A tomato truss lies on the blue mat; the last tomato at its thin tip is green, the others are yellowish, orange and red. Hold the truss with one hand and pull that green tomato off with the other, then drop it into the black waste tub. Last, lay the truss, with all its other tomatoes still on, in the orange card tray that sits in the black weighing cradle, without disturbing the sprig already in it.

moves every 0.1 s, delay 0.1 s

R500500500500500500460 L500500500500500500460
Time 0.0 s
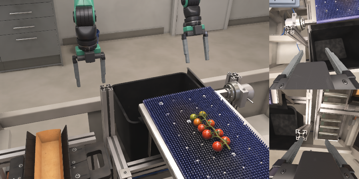C534 R459637460500600500405500469080e453532503 L566636506515588454405500469080e539552585

R502498496499500500460 L499499497499499501460
R505496491497500500460 L497497493498499503460
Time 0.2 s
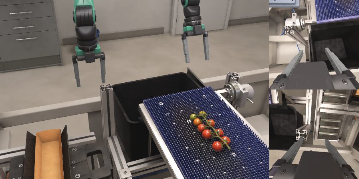C534 R459637460500600500405500469080e453532503 L565636506515588454405500469075e539552585

R510490480494499501460 L494492485496497506466
R516485471491499501460 L491488477493496509500
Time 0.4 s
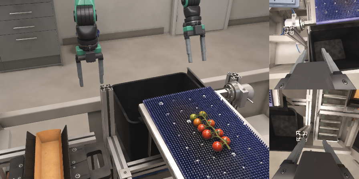C534 R461636458500600498405499469054e453532503 L565635504514587453405497468046e540552584

R523478460488499501466 L488482468491494512500
R529473455485498501500 L485478462489494514500
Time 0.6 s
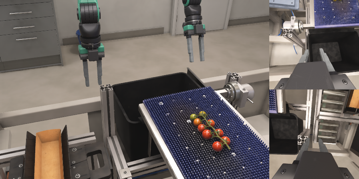C534 R464632452499600492405496468025e454532503 L563633500510586449407490465033e540552583

R533468452484498500500 L484473459488493516500
R536466455484498499500 L484471459488493517500
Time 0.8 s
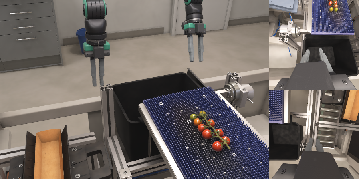C534 R471626442499598480406492467013e459531503 L560627490503581442411476462033e541552579

R538464457484499498500 L485469460488494517500
R540462460484499497500 L485467460488494517500
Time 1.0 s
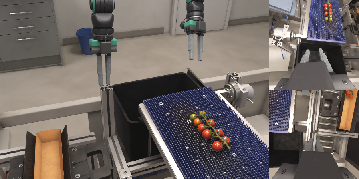C534 R478619434500595470406490467013e462530503 L557621483498577436416464460033e542552577

R541460463484499497500 L485465461488495518500
R543459466485498496500 L485462461488495518500
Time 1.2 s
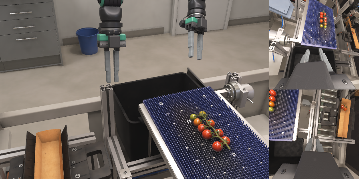C534 R484614429502593463406489468013e463529503 L555617477494572431420455460033e542552575

R544458470485498495500 L486460463488495518500
R544456473485498495500 L486458465488496518500
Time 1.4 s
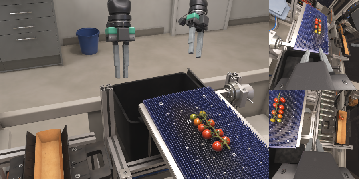C534 R494604421506588452406489468013e468528503 L552608468487564424429441462033e544551571

R544455477485499494500 L487456466488496519500
R545454479486499493500 L488455467488497519500
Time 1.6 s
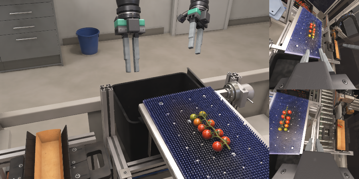C534 R503595417509582444406489468013e470527504 L550600462482556419438430465033e544550569

R545453483486498493500 L489453468489497519500
R545452485487498493500 L489452470489497519500
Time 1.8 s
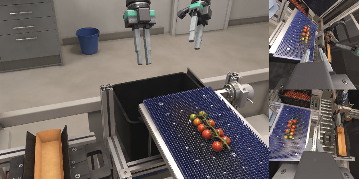C534 R509589415513578439406491468013e472527504 L549594457479550416445423468033e545550567

R546451489487498492500 L490450472489498519500
R545450491487498491500 L491449474489499519500
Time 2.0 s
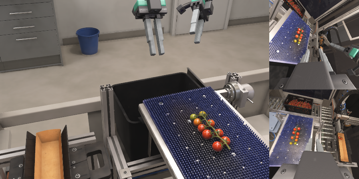C534 R520578412518571432406493468013e476525505 L546582450474539411458413474033e546549563

R542452495488498491500 L493451477490499518500
R538456498489498492500 L494455481491499516500
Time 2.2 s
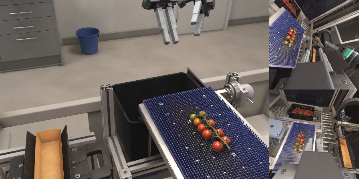C534 R526571411522566428406495467013e477525506 L545575447472532409466408479033e546548562

R530465499492498493500 L495464485492500513500
R522475500494498495500 L496474490494500509500
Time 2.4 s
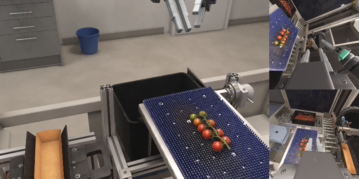C534 R534561411527559423406498466013e481524507 L544566443469522407477404485033e547547558

R512485500497499497500 L498485494496500505500
L499492498
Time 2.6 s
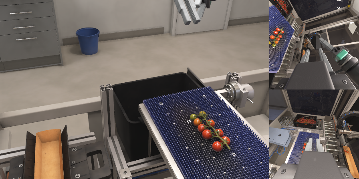C534 R536559411529556422406500465013e481524507 L544563441468519407480403487033e547547558

R501498500
hold
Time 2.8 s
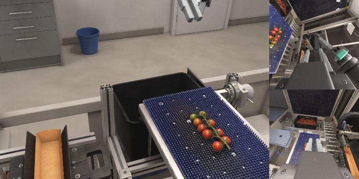C534 R537558411529556422406500465013e482524507 L544561441468517407481402489033e547547557

hold
B501501500
B507508500
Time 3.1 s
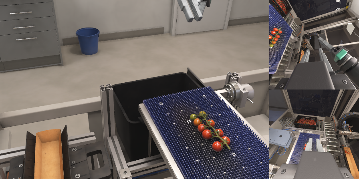C534 R537558411529556422406500465013e482524507 L544562441468517407481402489033e547547557

B517520500
L502500499500500500500 B526530500
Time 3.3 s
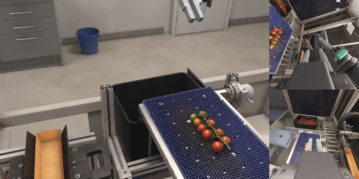C534 R539558410529556422406500465013e483524507 L546562440468517407481402488033e549547557

B529533500
L500500500 B525527499
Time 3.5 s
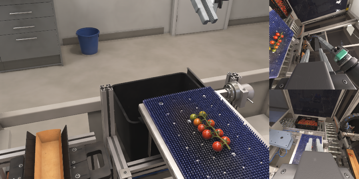C534 R548558407529556422406500465013e490524504 L555562437468517407481402488033e556547554

B515516499
hold
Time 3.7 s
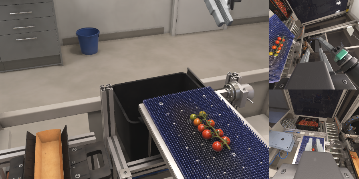C534 R555557403529556422406500465013e498524500 L561562433468517407481402489033e564547550

hold
hold
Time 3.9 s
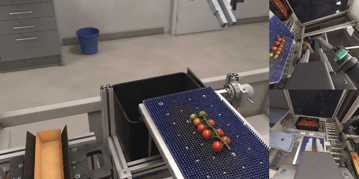C534 R555558403529556422406500465013e500524499 L562562433468517407481402488033e566547549

hold
hold
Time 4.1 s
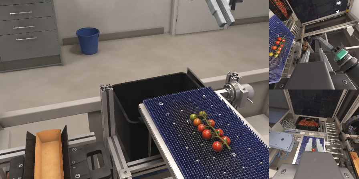C534 R555558403529556422406500465013e499524500 L561562433468517407481402488033e565547550

hold
R500501500 L500501500
R500505500e500505500 L500505500e500505500
R500510500e500510500 L500510500e500510500
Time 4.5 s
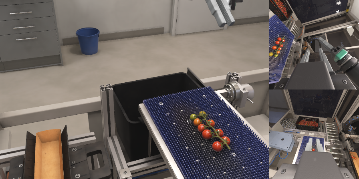C534 R555558403529556422406500465013e499524500 L561562433468517407481402488033e565547550

R500515500e500516500 L500515500e500516500
R500519500e500520500 L500519500e500520500
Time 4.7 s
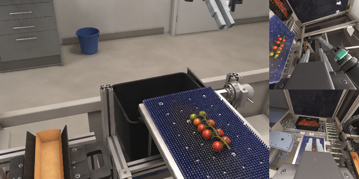C534 R555559403529556422406500465013e499525500 L561564433468517407481402488033e565548550

R500524500e500523500 L500524500e500523500
R500529500e500524500 L500529500e500524500
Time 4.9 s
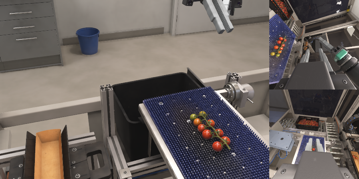C534 R555563403529556422406500465013e499529500 L561567433468517407481402488033e565552550

R500530500e500524500 L500530500e500524499
R500527500e500524500 L500527500e500524500
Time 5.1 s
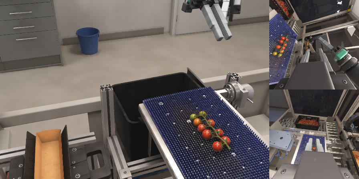C534 R555568403529556422406500465013e499533500 L561572433468517407481402488033e565556550

R500525500e500524500 L500525500e500524500
R500524500e500524500 L500524500e500524500
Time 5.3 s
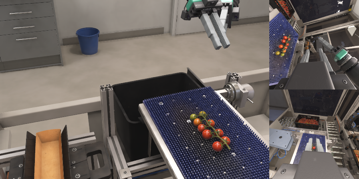C534 R555573403529556422406500465013e499538500 L561577433468517407481402488033e565561550

R500523500e500524500 L500523500e500524500
R500523500e500524500 L500523500e500524500
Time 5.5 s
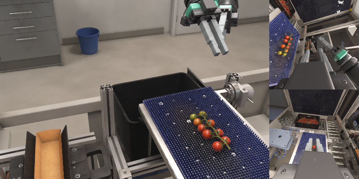C534 R555579403529556422406500465013e499544500 L561583433468517407481402488033e565567550

R500523500e500524500 L500523500e500524500
R500525500e500524500 L500525500e500524500
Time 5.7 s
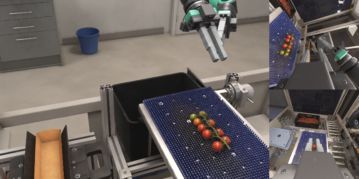C534 R555582403529556422406500465013e499546500 L561586433468517407481402489033e565569550

R500524500e500524500 L500524500e500524500
R500523500e500524500 L500523500e500524500
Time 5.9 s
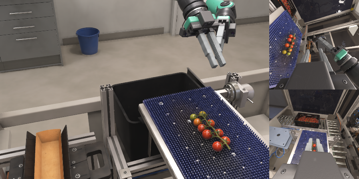C534 R555587403529556422406500465013e499551500 L561591433468517407481402488033e565574550

R500523500e500524500 L500524500e500524500
R500524500e500524500 L500524500e500524500
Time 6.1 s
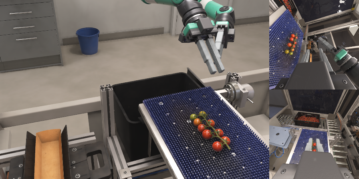C534 R555591403529556422406500465013e499555500 L561595433468517407481402489033e565578550

R500525500e500524500 L500525500e500524500
R500523500e500524500 L500523500e500524500
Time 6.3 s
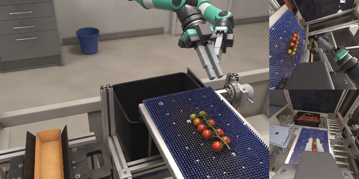C534 R555597403529556422406500465013e499562500 L561601433468517407481402488033e565585550

R500524500e500524500 L500524500e500524500
R500524500e500524500 L500524500e500524500
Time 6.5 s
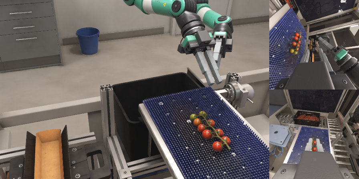C534 R555600403529556422406500465013e499564500 L561604433468517407481402488033e565587550

R500524500e500524500 L500524500e500524500
R500523500e500524500 L500523500e500524500
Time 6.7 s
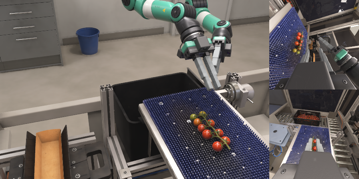C534 R555604403529556422406500465013e499569500 L561609433468517407481402488033e565592550

R500523500e500524500 L500523500e500524500
R500524500e500524500 L500524500e500524500
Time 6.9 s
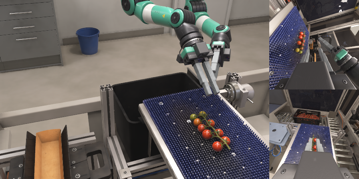C534 R555609403529556422406500465013e499573500 L561613433468517407481402489033e565596550

R500524500e500524500 L500525500e500524500
R500524500e500524500 L500524500e500524500
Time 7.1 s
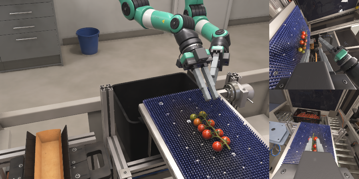C534 R555613403529556422406500465013e499578500 L561617433468517407481402489033e565600550

R500522500e500524500 L500522500e500524500
R500519500e500524500 L500519500e500524500
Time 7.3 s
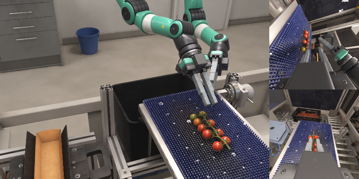C534 R555618403529556422406500465013e499582500 L561622433468517407481402488033e565605550

R500515500e500521500 L500515500e500521501
R500510500e500513500 L500509500e500514500
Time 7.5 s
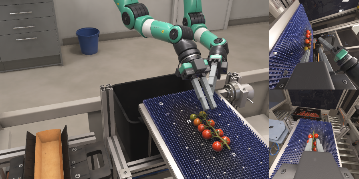C534 R555621403529556422406500465013e499586500 L561625433468517407481402489033e565609550

L500504500
hold
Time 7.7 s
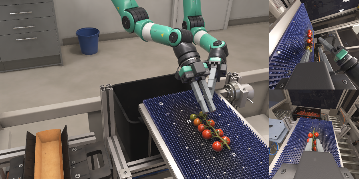C534 R555624403529556422406500465013e499590500 L561628433468517407481402488033e565613550

hold
hold
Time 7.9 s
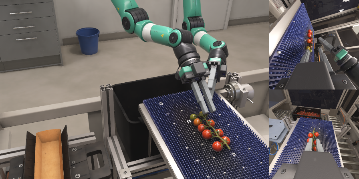C534 R555624403529556422406500465013e499590500 L561628433468517407481402488033e565613550

hold
R501507499
R502514498501500500500
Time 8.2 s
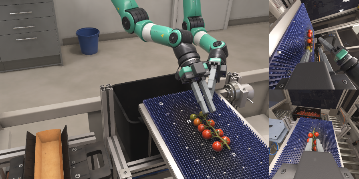C534 R555624403529556422406500465013e499590500 L561628433468517407481402488033e565613550

R502520497
R502521498501501501500
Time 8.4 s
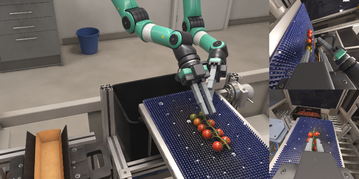C534 R555626403529556422406500465013e500589499 L561628433468517407481402488033e565613550

R501519499
R501515500
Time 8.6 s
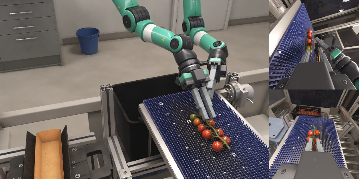C534 R555630402528557423406500466013e501587498 L561628433468517407481402488033e565613550

hold
hold
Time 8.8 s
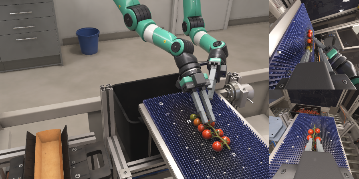C534 R556633402528557423406500466013e502586497 L561628433468517407481402488033e565613550

hold
R500500500500500500487
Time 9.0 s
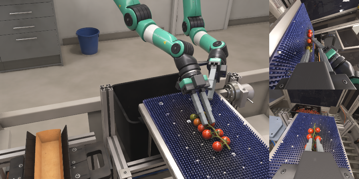C534 R556634402528557423406500466013e502586497 L561628433468517407481402488033e565613550

hold
hold
hold
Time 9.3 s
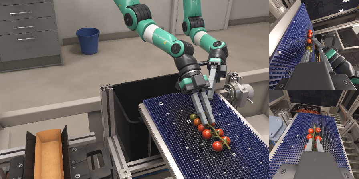C534 R555634402528557423406500466012e502586497 L561628433468517407481402488033e565613550

hold
R500495500
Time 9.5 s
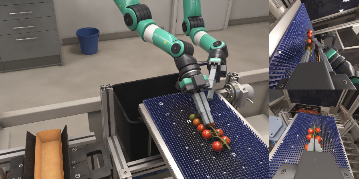C534 R555634402528557423406500466003e502586497 L561628433468517407481402488033e565613550

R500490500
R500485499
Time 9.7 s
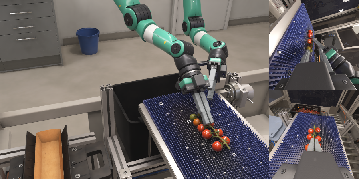C534 R555633403528557423406500466003e502586497 L561628433468517407481402488033e565613550

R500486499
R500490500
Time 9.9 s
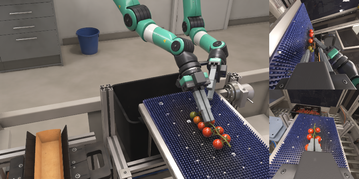C534 R556631402528557423406500466003e501586498 L561628433468517407481402488033e565613550

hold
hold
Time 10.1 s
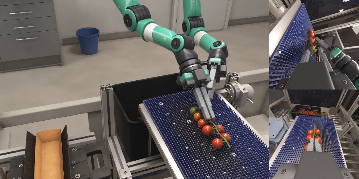C534 R555628402528557423406500466005e501587498 L561628433468517407481402488033e565613550

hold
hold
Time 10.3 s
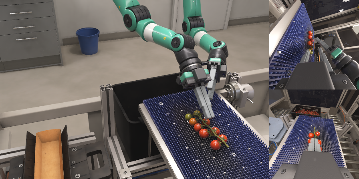C534 R556628402528557423406500466000e501587498 L561628433468517407481402488033e565613550

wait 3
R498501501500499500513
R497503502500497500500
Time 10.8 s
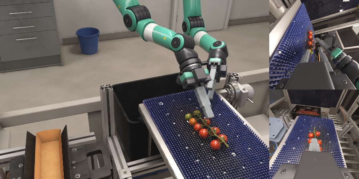C534 R556628402528557423406500466000e501587498 L561628433468517407481402488033e565613550

R495504502500496500500
R495505502500495500500
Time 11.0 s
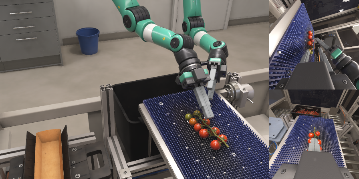C534 R555629403529557423407500464012e499589499 L561628433468517407481402488033e565613550

R495506502500496500500
R496507502500497500500
